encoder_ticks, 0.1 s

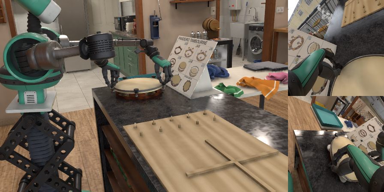R joints 104 27 -101 127 55 -61 68, 358 83 67, 4 2 -100, 73 69 4, 16, tips 16 31 124, 24 61 125, 7 63 125, -10 43 56, -22 42 51. L joints 90 26 -86 69 92 -52 -10, 627 20 69, 2 -3 -100, -62 78 -4, 16, tips 15 -32 123, 24 -65 125, 6 -63 125, -10 -42 56, -22 -42 51. Torso joints 280. Base. Camera 258 -1365 444, 18 94 -30, 98 -20 -6
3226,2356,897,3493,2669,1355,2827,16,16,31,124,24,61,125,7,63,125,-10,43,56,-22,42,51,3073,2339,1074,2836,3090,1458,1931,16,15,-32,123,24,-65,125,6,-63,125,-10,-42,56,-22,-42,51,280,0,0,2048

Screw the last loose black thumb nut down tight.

3227,2357,897,3493,2670,1356,2826,1,16,45,120,23,55,123,6,56,122,-10,42,56,-22,42,51,3040,2274,1154,2682,3228,1343,1578,2,16,-42,121,23,-56,123,6,-59,123,-11,-44,55,-22,-42,51,280,0,0,2048
